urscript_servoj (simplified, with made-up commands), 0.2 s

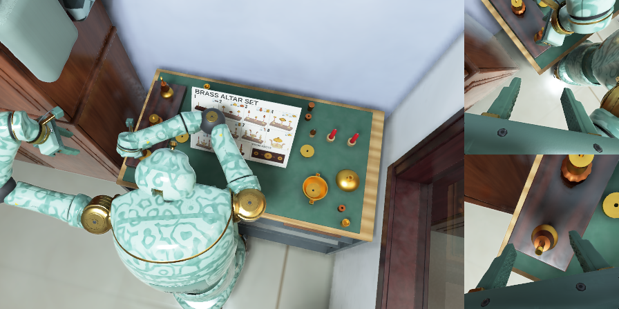R joints 113 -15 -87 95 -141 111 54, 419 169 153, 32 11 -94, 32 -95 0, 76. L joints 145 73 -66 114 -112 158 -71, 342 312 410, 13 -29 -95, -92 -39 -1, 58. Torso joints 164. Base. Camera -115 -197 1444, 35 0 -94, -6 -100 -2
right: servoj([1.9727, -0.2532, -1.5179, 1.6569, -2.4551, 1.9434, 0.9467])
right: rq_move(80)
left: servoj([2.5304, 1.2765, -1.1559, 1.9972, -1.9474, 2.7528, -1.2418])
left: rq_move(121)
set_torso([0.164])
set_base([0.000, 0.000, 0.0000])

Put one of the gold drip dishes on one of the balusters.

right: servoj([2.0581, -0.2113, -1.4484, 1.6876, -2.3838, 2.0025, 0.9038])
left: servoj([2.5298, 1.2756, -1.1553, 1.9974, -1.9470, 2.7522, -1.2404])
set_base([0.000, 0.000, -0.0003])
